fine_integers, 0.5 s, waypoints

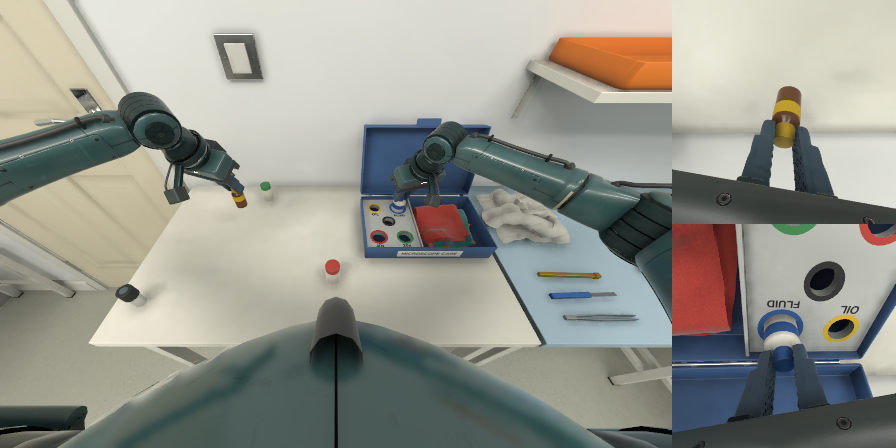R 582 -179 80, 34 13 -93, -31 95 2, 18. L 526 238 158, 40 -16 -90, 35 94 0, 18. Base. Head 0 48. Camera 108 0 492, 67 0 -74, 0 -100 0
58250,-17929,8036,-4304,27405,1092,1811,52556,23824,15765,4801,26578,-1154,1794,0,0,0,3,8376

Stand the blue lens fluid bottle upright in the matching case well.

58257,-17936,6770,-4306,27400,1089,1570,52549,23819,15771,4802,26579,-1154,1533,0,6,1,-18,8362
